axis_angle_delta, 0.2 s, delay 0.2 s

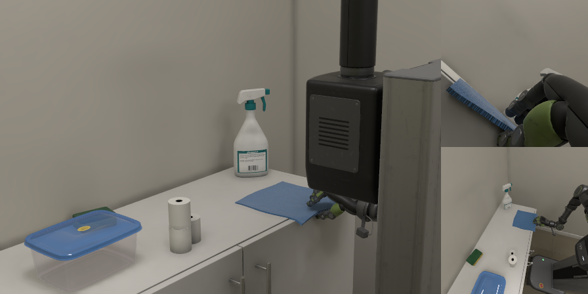R 325 -290 8, 79 1 -62, 62 0 79, 21, tips 16 31 114, 25 67 113, 6 69 114, -11 69 111, -28 71 99. Camera -538 1004 607, 65 -71 -27, -74 -67 -3

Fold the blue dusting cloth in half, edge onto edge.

position: -0.2 0.0 0.8; rotation: -0.05 1.00 0.01 6.6; gripper: 2.0; thumb: 0.0 0.0 0.0; index: 0.0 0.2 0.0; middle: 0.0 0.1 0.0; ring: 0.0 0.0 0.0; little: 0.0 -0.1 0.0
